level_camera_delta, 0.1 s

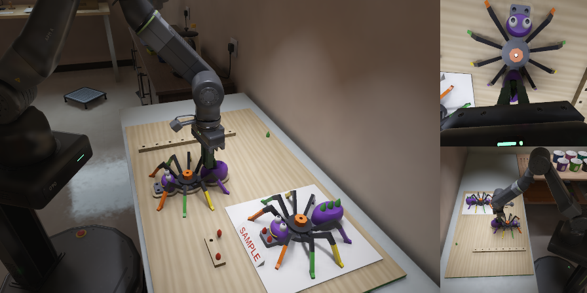R -24 516 655, 0 100 0, -50 0 87, 13. Base. Camera 1399, 1 57 82, 100 -2 0

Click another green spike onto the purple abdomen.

R500501500500500500515 B500500500
